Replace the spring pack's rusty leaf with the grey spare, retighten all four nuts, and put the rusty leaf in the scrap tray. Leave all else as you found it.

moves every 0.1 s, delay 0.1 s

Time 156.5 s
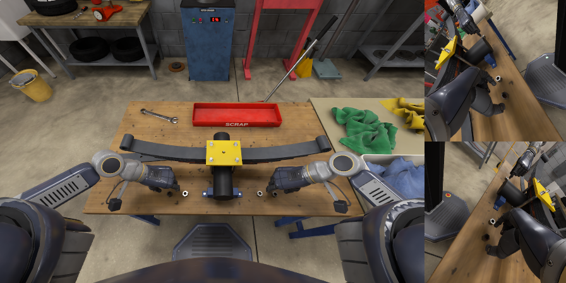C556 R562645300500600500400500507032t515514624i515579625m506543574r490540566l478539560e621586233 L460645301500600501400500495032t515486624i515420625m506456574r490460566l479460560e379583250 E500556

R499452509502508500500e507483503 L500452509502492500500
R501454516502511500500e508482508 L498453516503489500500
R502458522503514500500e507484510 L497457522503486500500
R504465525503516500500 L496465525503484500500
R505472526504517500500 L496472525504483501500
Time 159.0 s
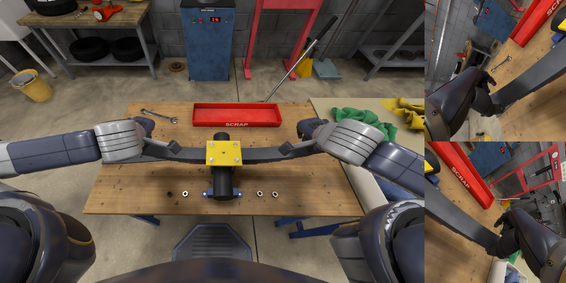C556 R576608326533594505498496600032t515514624i516579625m506543574r490540566l478539560e628566256 L447608327467594505497504400032t515486624i515420625m506456574r490460566l479460560e384563287 E500556

hold
hold
L500500499
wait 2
Rt500497501i500504501m499500504
Rt500489501i503512501m499505522
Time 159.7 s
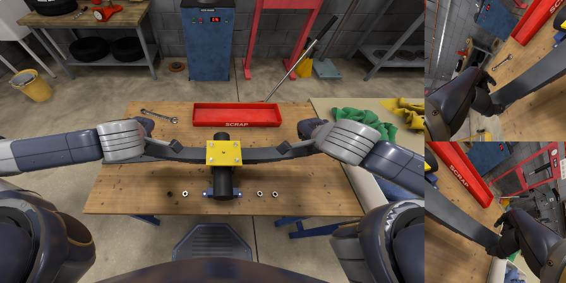C556 R576608326534594504499496600032t515514624i516579625m506543574r490540566l478539560e628565258 L447608327466594504498504400032t515486624i515420625m506456574r490460566l479460560e385563289 E500556

Rt500480500i505521500m498527543
Rt500478498i507521498m500552545
Rt500483498i506512498m498556528
Ri504507498m502538509
Rm502518500
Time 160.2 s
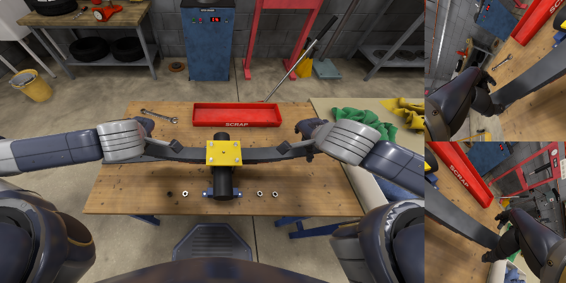C556 R576608326534594504499496600090t515491624i522603625m505588625r490540566l478539560e628565258 L447608327466594504498504400032t515486624i515420625m506456574r490460566l479460560e385563289 E500556

hold
Ri500501500
Rm500501500 Lt500503501i501496501m500500504
Lt500511501i503489501m499495522
Lt500520500i505479500m499472544
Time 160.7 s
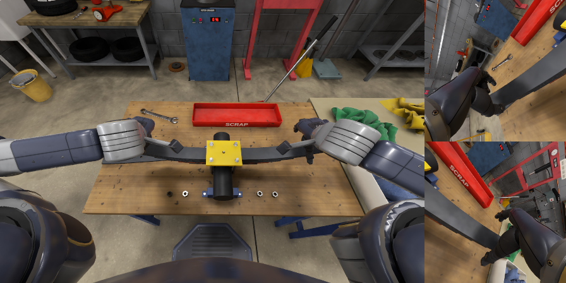C556 R576608326534594504499496600096t515487623i524606624m506606625r490540566l478539560e628565258 L447608327466594504498504400035t515487625i516418626m506457577r490460566l479460560e385563289 E500556

Lt500522498i506479498m500448544
Lt500517498i506488499m501448528
Li504494498m502462508
Lm501482500
Lt500501500
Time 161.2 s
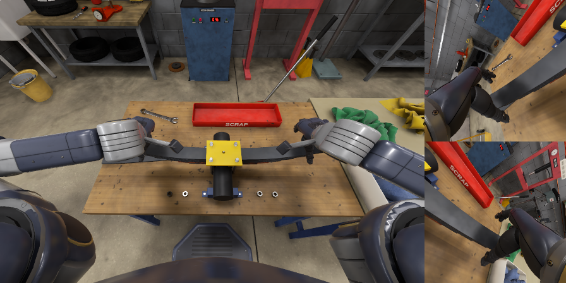C556 R576608326534594504499496600096t515487623i524606624m506607625r490540566l478539560e628565258 L447608327466594504498504400096t515512623i524396625m506399626r490460566l479460560e385563289 E500556

Lm500497500
Li500499500
hold
hold
R500511499t500503501i500495501m500497500 L500511498t500498501i500505502m500503500
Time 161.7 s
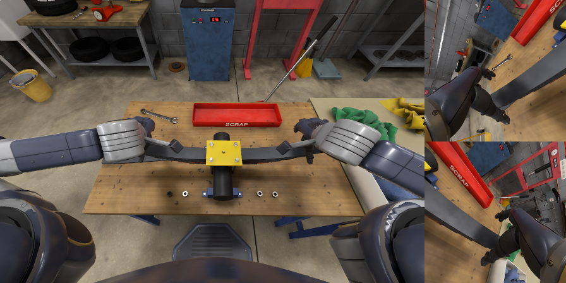C556 R576608326534594504499496600096t515487623i524606624m506607625r490540566l478539560e628565258 L447608327466594504498504400096t515512623i524394624m506394625r490460566l479460560e385563289 E500556

R500522499t500511501i500485501m500489500 L500522498t500490502i500516502m500511500
R500521499t500512501i500485501m500488500 L499521499t500488501m500512500
R500515499t500512500i500488500m500488500 L499516499t500487501m500512500
R499512498t500510500m500489500 L499512499i500506499m500511500
R499509498t500506500i500496500m500495500 L500509499i500502499m500505500
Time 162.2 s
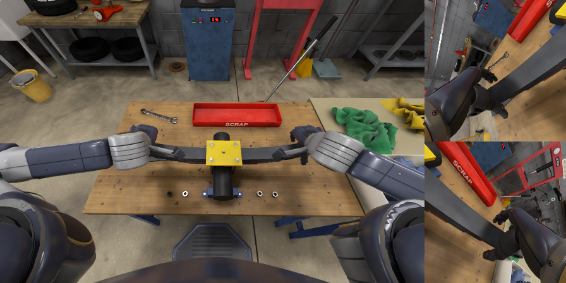C556 R576618326534594504499496600073t515503624i524588625m506591625r490540566l478539560e627571256 L447618327466594504498504400072t515497626i524411626m506409625r490460566l479460560e385568287 E500556

R500505499t500505500m500495500 L500505499t500497498i500503500m500504500
Rt500505500i500497500m500499500r500500499l501501499 Lt500502500m500502500
Rt500501500i500499500m500498500r501500500l501500500 Lt500497500i500505500m500505499r500500498l500500498
Lt500501500i500499500m500500499r499500500l500501500
Rt500499500i500501500 Lt500495500i500501500m500501500r500500499l500500499
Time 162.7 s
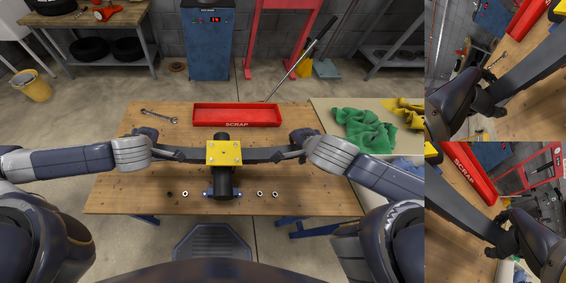C556 R576619326534594504499496600064t515507624i524586625m506587625r491540566l479539560e627572256 L447619327466594504498504400066t515495625i524414626m506414625r490460565l479461559e385568287 E500556

Rt500505500i500496500m500496500r499500500 Lt500499500i500504500m500504501r500500501l500500501
Ri500495500m500495500r499500500 Lt500497500i500504500
Rt500505500i500495500m500495500 Lt500497500i500504500m500505500
Rt500505500i500495500m500495500 Li500505500m500505500
Rt500504500i500495500m500495500 Lm500505500
Rt500504500i500495500m500495500 Lt500497500i500505500m500505500
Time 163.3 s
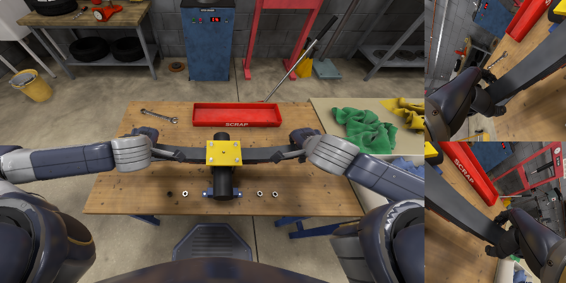C556 R576619326534594504499496600051t515514624i524579625m506580625r490540566l479539560e627572256 L447619327466594504498504400055t515491625i524421626m506421625r490460566l479461560e385568287 E500556

Rt500504500i500495500m500495500 Li500505500m500505500
Rt500504500i500495500m500495500 Lt500497500i500505500m500505500
Rt500504500i500495500m500495500 Lt500496500i500506500m500505500
Rt500499500i500501500m500495500 Lt500496500i500501500m500501500
Rt500505499i499497499m500497499 Lt500495500
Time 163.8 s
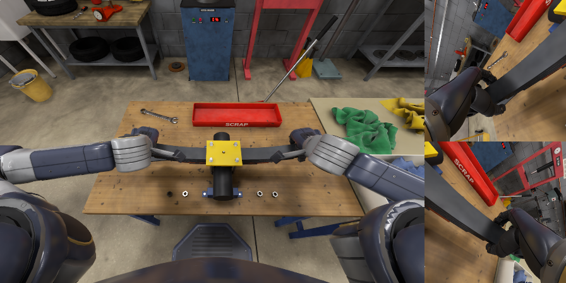C556 R576619326534594504499496600042t515517624i524574626m506573626r490540566l479539560e627572256 L447619327466594504498504400045t515487625i524427626m506428626r490460566l479461560e385568287 E500556

Rt501519496i499491498m500493497r500501498l500500498 Lt500495500
Rt502531492i498484497m500488495r500500497l501500497 Lt500494500
Rt503532491i498483496m500486495 Lt500494499
Ri498482496m499485495r500500497l501501497 Lt500493499i500505499m500504499
Rt502529491i499481496r500500497 Lt501481496i499511498m500510497r500500497l500500498
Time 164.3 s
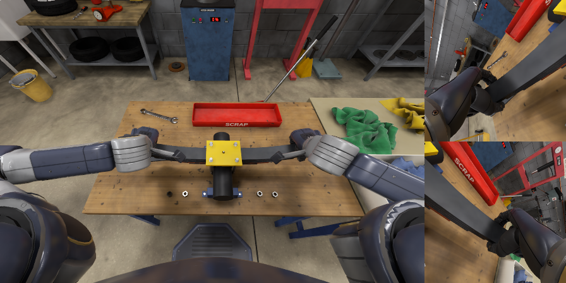C556 R577620325533594504499496600032t516524623i523572625m507569624r490540563l479539557e627572255 L447619327466594504498504400041t515482625i524425626m506426626r490460566l479461560e385568287 E500556

Ri499482495m499489496l500500497 Lt503470491i498517496m499516494
Rm500491497r500500497l500500498 Lt503467490i498517496m499516494r500500497l501500497
L500497499t503467489i498518495m499515494r500500497
R497491499i498484496r500501497l500501498 L500493500t503469490m500514495r500500497l501499498
R497487499 L501489500r500500497l501499498
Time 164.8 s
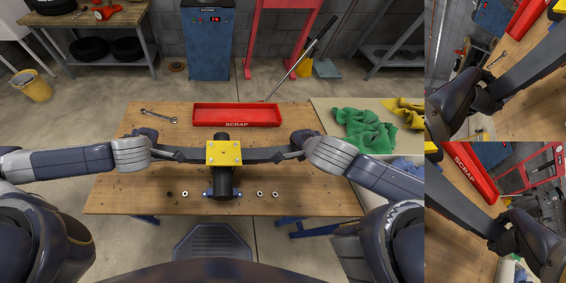C556 R577620325534594503500497600028t516525623i524570625m506565624r490540560l479539554e627572255 L446620326466594504498503400032t515477624i523428625m506431624r490460563l479461557e385568286 E500556

R497481499i498485496m499490496r500501498l500501498 L501484499r500500497l500500498
R497477499e502487507 L501478499i498517496l500500498e501489504
R497475499 L501475499r500499497l500500498
R496468499t502529490r500501499l500501499 L502469499
R496470500 L502470500l500499498
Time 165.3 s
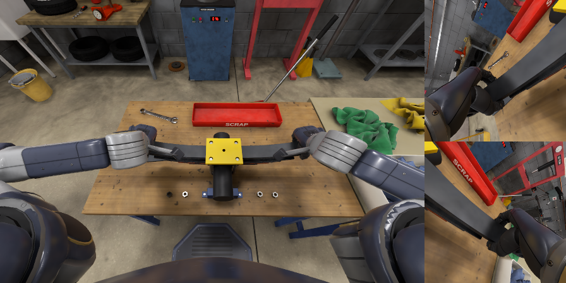C557 R577614325533594503500497600030t516524624i524571625m506565624r490541557l478541552e628567255 L446614326466594503498502400033t516478624i524428625m507432625r490459558l479460553e385565287 E500556

R497476499 L503476500
R497484498r499501499 L503485498r499499499
hold
L502491499
Lr500499499l500499499
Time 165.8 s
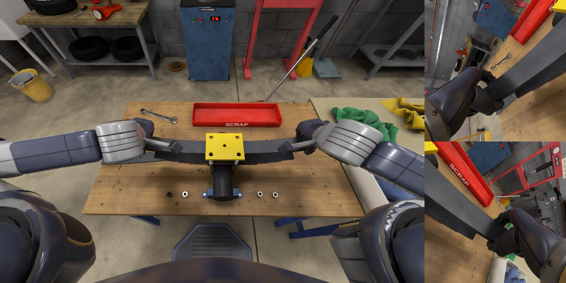C557 R577608324534594503500497600029t516524624i523571625m505565624r490542556l478542551e628566256 L446608325466594503498502400033t516478624i523428625m506432625r490458557l478459552e385564287 E500556

R496490500 L501490500
R493488501 L499488502
R489485503 L495485504
R483484507 L488485508e492491487
R477485511 L482486511e488490480
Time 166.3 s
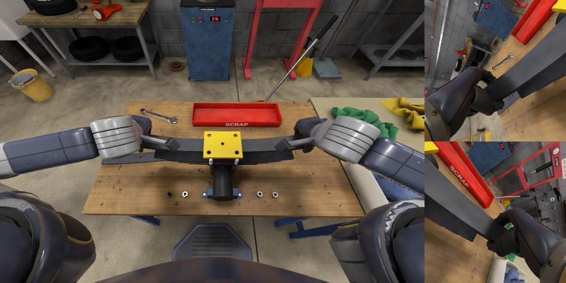C557 R574606326534594503500497600029t516524624i523571625m505565624r490542556l478542551e627565259 L444606327466594503498502400033t516478624i523428625m506432625r490457556l478458551e384563285 E500556

R470487515 L475488515e487493474
R465489518501500500500 L470489519e488496471
R459490520 L464490523e489497469
R454492522 L460492524502501500500e490498469
R451495522502500500500 L457495523e493500472
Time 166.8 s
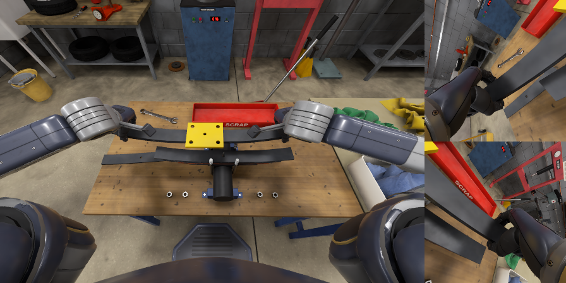C557 R556606337534594502500498600029t516524624i523571625m505565624r490542556l478542551e615563291 L425606338466594502498502400033t516478624i523428625m507432625r490457556l478458551e376561265 E500556

R450497522 L456497524e495501477
R451501521 L456500523e497506482
R451504519 L457503521e498507486
R452507518502500501500 L458506520502502500500e500507492
R453509517 L458507520e500506495
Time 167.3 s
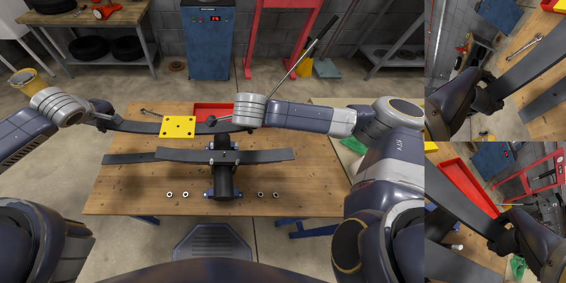C557 R531612348534594502501498600029t516524624i523571625m506565624r490542556l478542551e592566312 L400613351467594502497502400033t516478624i523428625m507432625r490457556l478458551e375565254 E500556

R454511516502500501500 L459509519e501505501
R454512515 L460510518503501501500e501505504
R455514514 L461512517e502507508
R456514514503501501500 L461512518e502506510
R456515514 L462513518e503507515
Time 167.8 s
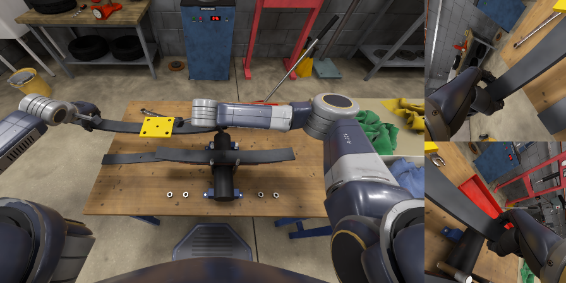C557 R507626357535594501502498600029t516524624i524571625m506565624r490542556l478542551e568571320 L376626361467594503496502400033t516478624i523428625m507432625r490457556l478458551e377570255 E500556

R457517514 L463514517503501501500e504508518
R460517513 L465514517503502501500e505508521
R463517512 L468514516e507511524
R469516510502500501500 L474513513e508513524
R476514508 L481511510e508512523
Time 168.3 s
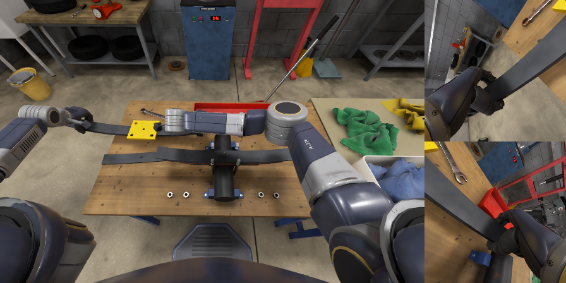C557 R487642364535594501503498600029t516524624i524571625m506565624r490542556l478542551e546578318 L357643369468595503495502400033t516478624i523428625m507432625r490457556l478458551e381577264 E500556

R484511505 L489509507e508511518
R490509502 L496505504e507510516
R495504500 L500500502e505507511
R497499499 L503495502e503503509
R498493499 L504490502e502501509
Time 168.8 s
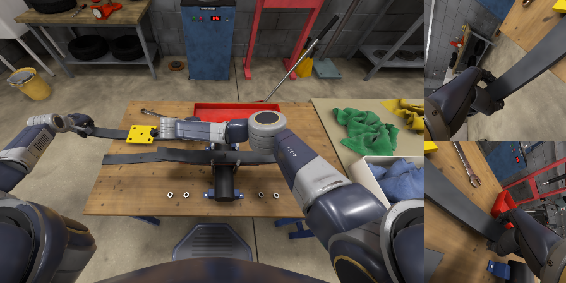C557 R482652366535594502503497600028t516525623i524571625m506565624r490542556l478542551e538582316 L352652371467594504495503400033t516478624i523428625m507432625r490457556l478458551e384582269 E500556

Le502499508
Le500499506
hold
hold
R500497499t502521494i499488497m500493497 L502496500t502476493i499513497m499510496
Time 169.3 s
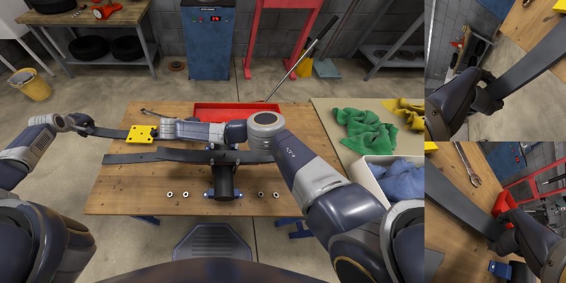C557 R482652367534594502503497600028t516525623i523571625m505565624r490542556l478542551e537582316 L352652372467594504495503400032t516477624i523428625m506432625r490457556l478458551e384583270 E500556

Rt500507498i500496499m500497499 Lt501492498i500505499m500504499
R499494499t500499500i500501500m500501500 Lt500504500i500498500m500496501
Rt500497500i500502500m500503500 Lt500506501i500497501m500494502
Rt500497500i500503500m500504500 Lt500506501i500496501m500494501
Rt500497500i500504500m500504500 Lt500505500i500495500m500495500
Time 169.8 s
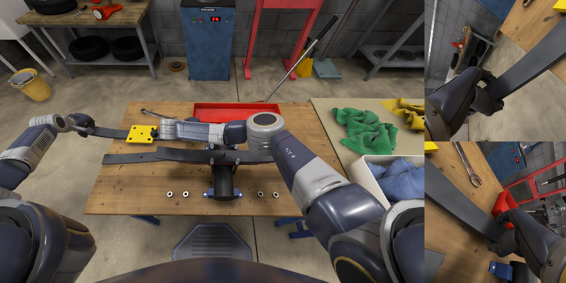C556 R481652367534594503503496600036t516521624i524574625m506569624r490542556l478542551e536582316 L351652373467594506495504400038t516481624i524426626m506429625r490457556l478458551e383583271 E500556

Rt500488500i500512500m500514500r500500503l500499504 Lt500512500i500488499m500485499r500500503l500502503
Rt499483500i499517500m500519500r500499504l500499503 Lt499513500i500488499m500482499r500501504l500501503
Rt499486500i500512500m501520499r500498507l501498506 Lt499509501i500492500r500502507l501502506
Rt500494500i500502500m501508500r500499504l501499503 Lt500503500m500496500r500501504l501501503
Rt500500501m500499500r500500504l500500503 Lr500500504
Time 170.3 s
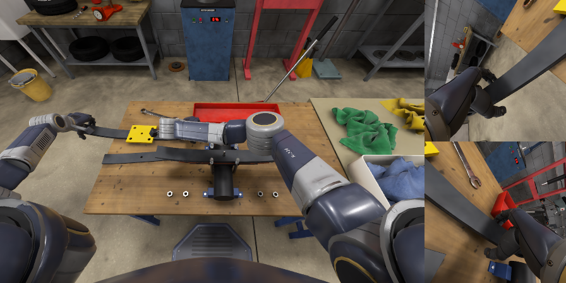C556 R481651368534594503502496600070t515505624i524589625m506591624r490541562l478539556e536582317 L351652373467594506495504400066t515493625i524413625m506411625r490459562l478460556e383583271 E500556

Rr500500502l500500502 Lm500503501r500500502l500500502
R502497499r500500502 L502496499r500500502
R503486499t500501500m500499501r500500502 L505486497r500500502e496492497
R506473499500500501500r500500502l501500501 L511475495r500500502l500500502e491483493
R512465498 L524470491500500499500e490482486
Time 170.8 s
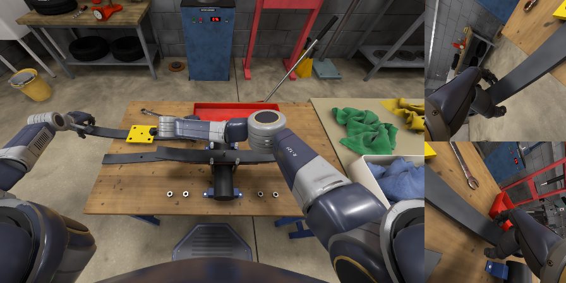C556 R482646368534594503502496600065t515507624i524587625m506587625r490541565l478539559e539580318 L353646373467594506494504400064t515493624i524413626m506414625r490459565l478460558e381579269 E500556

R519461498500500501500r500499501 L537471486r500501501
R524464496500500502500 L544474483499499498500l501501501
R527470494500500502500 L548478483499499498500
R529474493 L549480483500500498500e496493488
R531477491499500501500 L549481483500500498500
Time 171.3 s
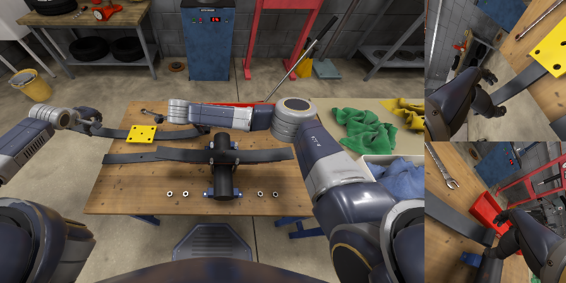C556 R494628366531595504502496600065t515507624i524587625m506587626r490540566l479539559e556573322 L377633365469595506495504400064t515493624i524413626m506414625r490460566l479461560e377574259 E500556

R532480488499499502500e536492499 L549482482499499498500
R534482487500499502500e536491497 L549482482499499498500
R535484485500500502500 L549482483500500498500
R535485484 L549483483500500498500
R535487484500500501500 L550484482499500498500e501498511
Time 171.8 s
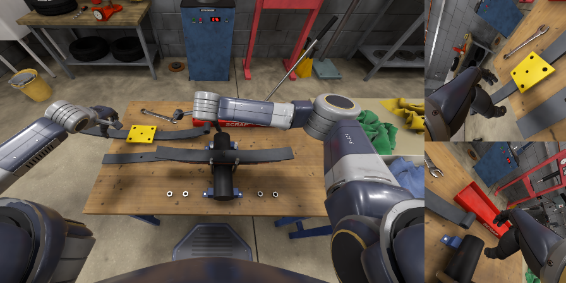C556 R511619360527596504501496600065t515507624i524587625m506587626r490540566l479539559e573571320 L401625356472596505496504400064t515493624i524413626m506414625r490460566l479461560e377573257 E500556

R536489483499500501500 L550484482499499498500e501496516
R536491480499500502500 L549484481499499498500e503497521
R536492478 L549485481499500498500e505499525
R536494477500499501500 L549487481500500498500e508501529
R536496476500499502500 L549488480e511502534
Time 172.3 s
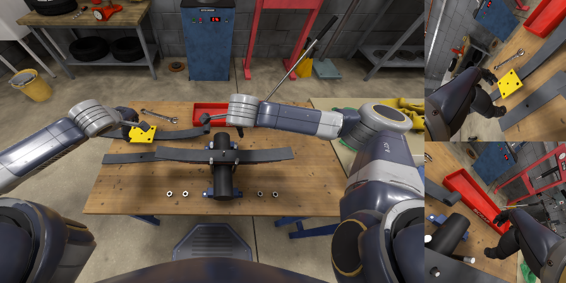C556 R532614348524597504501496600065t515507624i524587625m506587626r490540566l479539559e597570309 L431616345476597505497504400064t515493624i524413626m506414625r490460566l479461560e379573269 E500556

R535498474 L549491478499500498500e515503538
R535500472499500501500 L549494476e519503542
R534501469499500501500 L548498475500499499500e524504545
R533502468500500502500 L546502474500499499500
R529506471e527501454 L540507475499500498500
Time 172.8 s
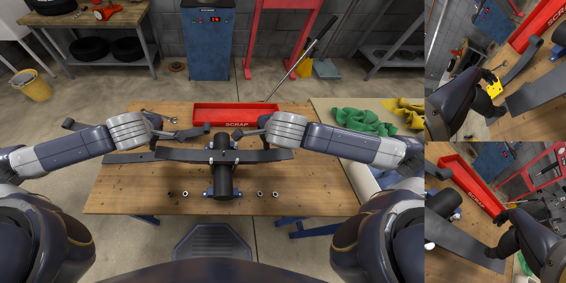C556 R551614332521598504500496600065t515507624i524587625m506587626r490540566l479539559e617572287 L457614332478598504498504400064t515493624i524413626m506414625r490460566l479461560e390576292 E500556

R523510476e520499461 L532511479
R512507486499500500500e511500477 L518508488
R504502495 L506503496
hold
R499500499500500500500
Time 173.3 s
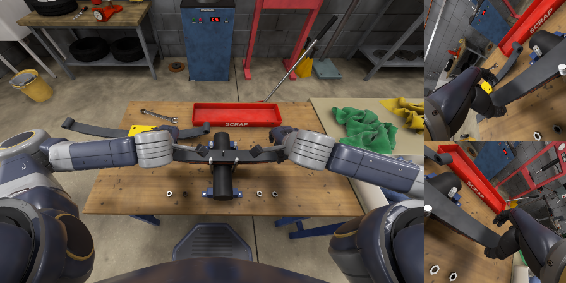C556 R557617326520598503500497600065t515507624i524587625m506587626r490540566l479539559e622571275 L466617327480598503498503400064t515493624i524413626m506414625r490460566l479461560e398579300 E500556

hold
hold
R500508499 L500509498
R499516499 L500517498
R499516499 L500516499
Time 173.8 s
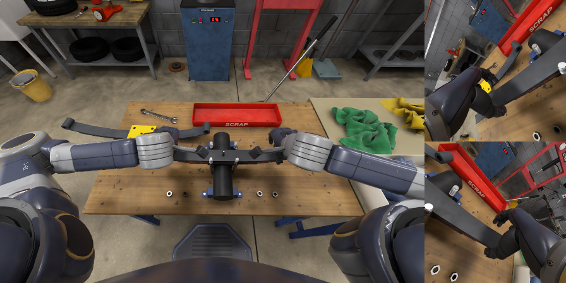C556 R557621326520598503500497600065t515507624i524587625m506587626r490540566l479539559e622573275 L466621327480598503498503400064t515493624i524413626m506414625r490460566l479461560e398581299 E500556

R500512499 L500512499
R500509499 L499509499
R500507499 L499507499e499499499
R500504499 L500504499
hold
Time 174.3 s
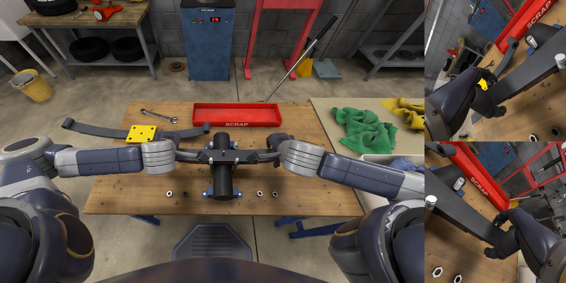C556 R557626326520598503500497600065t515507624i524587625m506587626r490540566l479539559e622576273 L466626327480598503498503400064t515493624i524413626m506414625r490460566l479461560e397582298 E500556

hold
Rt500504500i500495500m500496500 Lt500495500i500504500m500504500
Rt500505500i500494500m500495500 Lt500494500m500505500
Rm500495500 Li500504500m500505500
Rt500504500i500495500m500495500 Lt499495500i500505500m500505500
Rt500504500i500495500m500495500 Lt499496500i500505500m500505500
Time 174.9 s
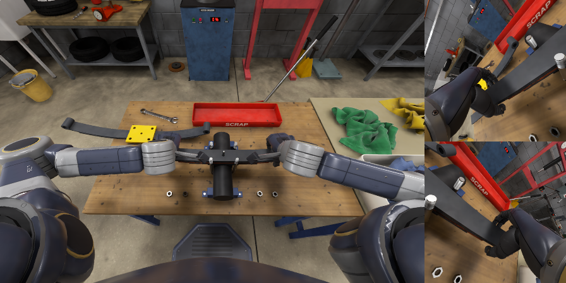C556 R557626326520598503500497600056t515511624i524581625m506582626r490540566l479539559e622576273 L466626327480598503498503400054t516487624i524417626m506419626r490460566l479461560e397582298 E500556

Rt500504500i500495500m500495500 Lt500496500i500505500m500505500
Rt500504500i500495500m500494499 Lt500496500i500505500m500505500
Rt500504500i500500501m500494500 Lt500501500i500505500m500505500
Rt500499500m500499500 Li500505500m500500499
Rt500509499i499496499m500496499r500500499 Lt501491499i500504499m500504498r500500499l500499499
Rt501519497i499490498m500491497r500500497l500500498 Lt501480497i499507499m500508498r500500497l500500497
Rt502527494i499487497m500487496 Lt502472494i499511498m500513497l501500497
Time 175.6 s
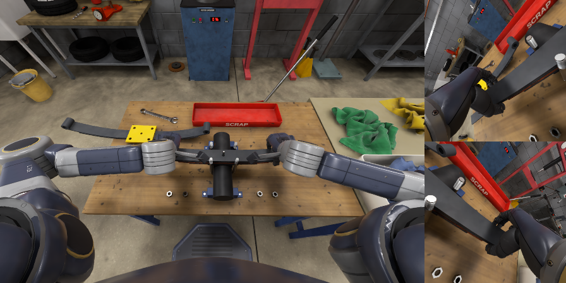C556 R557626326520598503500497600047t515515624i524577626m506576626r490540566l479539559e622576273 L466626327480598503498503400046t515485624i524425626m506424625r490460566l479461560e397582297 E500556

Rt502525494r500500497l501500497 Li499512498r500500497l501500497
R500495499t502526494i499486498m500485496r500500497 L500496499t502474494i499514497m499514496r500500497l501499497
R499491499l501501498 L500491499r500500497
R499485499r500500497l500500498 L500485499r500500497l500500498
R499479499l500500498e502489505 L500479499r500500497l500500498
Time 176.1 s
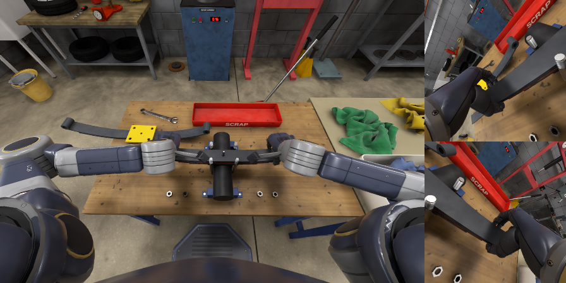C556 R557624325520598502500497600043t516517625i524575626m507575626r490540562l479540555e622575273 L466624326479598503498502400043t515483624i524425625m506425625r490460561l479460555e398581297 E500556

R499477498r500501497l500500498 L500477498
R499478498 L500478498t502473493r500499497l500499498
R499476498t501527493r500501497l500501498 L500477498e502487508
R499479499 L500480499e501484508
R499488499 L500487499t501473493m500513496r499499499l500499499e500485506
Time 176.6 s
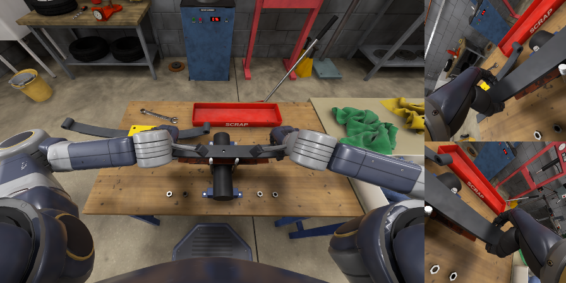C556 R557614325520598503500497600043t516517625i524575626m507575626r490541558l478541552e622570275 L466614326480598503498503400043t515483624i524425625m506425625r490459557l479459552e398576301 E500556

Rr500501499l500501499 Le500489504
R500496498
Lr500498499
Rr500502499
hold
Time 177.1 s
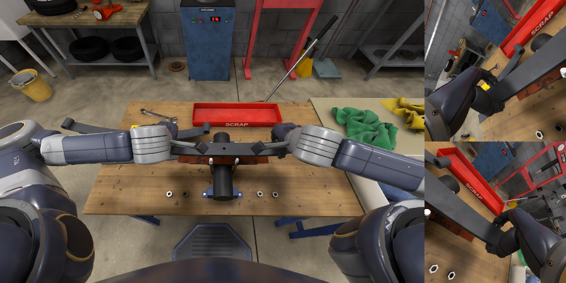C556 R557613325520598503500497600043t516517625i524575626m507575626r490543556l478542551e623570275 L466613326480598503498503400043t515483624i524425625m506425625r490457556l478459551e398574301 E500556

R498496499
R496492500 L498492499e496493500
R493488501 L495489501e494484499
R487488504 L488487505e486479492
R481489508 L482489508e481483484
R474490512 L475490512e476490475
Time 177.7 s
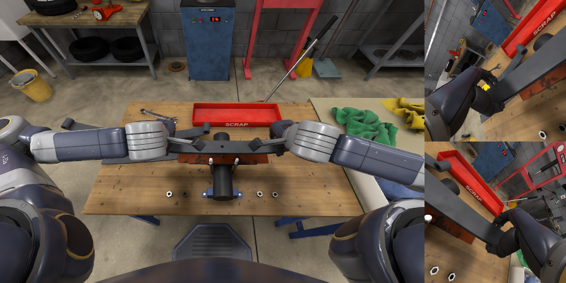C556 R553610327520598503500497600043t516517625i524575626m507575626r490543556l478542551e618569284 L462610328479598503498503400043t515483624i524425625m506425625r490457556l478459551e392567297 E500556

R468491514 L469492515e473494467
R462493517 L463493518
R458495519 L459495520
R456498520e458499539 L457498521
R455500520e456498534 L456500521
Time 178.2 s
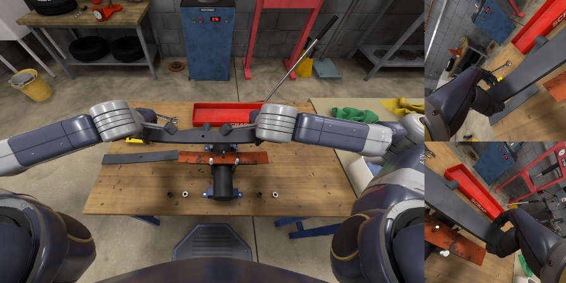C556 R534608337520598503500497600043t516517625i524575626m507575626r490543556l478542551e599568307 L443609339480598503498502400043t515483624i524425625m506425625r490457556l478459551e380566276 E500556

R455503519501501500500e456501529 L456503520501501500500
R456506518e457503523 L457506520
R457510518e458504518 L458509519
R458512517e457502515 L458511518
R458514516e459505511 L459514517
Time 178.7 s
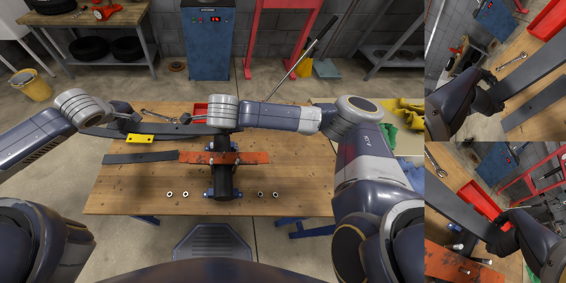C556 R510614349521598503501497600043t516517625i524575626m507575626r490543556l478542551e575570319 L418614351480598503497503400043t515483624i524425625m506425625r490457556l478459551e377569261 E500556

R459516516501501501500e457505508 L459516517
R460518515e457505505 L460517517501501500500
R460519515e457506502 L461518516
R461520515e457507499 L462519516
R462520515e456507496 L463520516
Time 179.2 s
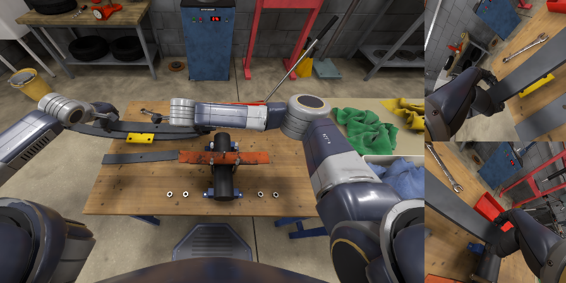C557 R486627358521598502502497600043t516517625i524575626m507575626r490543556l478542551e552574321 L395627361480598503496503400043t515483624i524425625m507425625r490457556l478459551e378573259 E500556

R463520514e456506493 L464519515
R466520513501501501500e456506490 L466519514501501501500
R471518511e460504489 L472518511
R477516509e464505488 L477515509
R484514506e471506488 L484513507
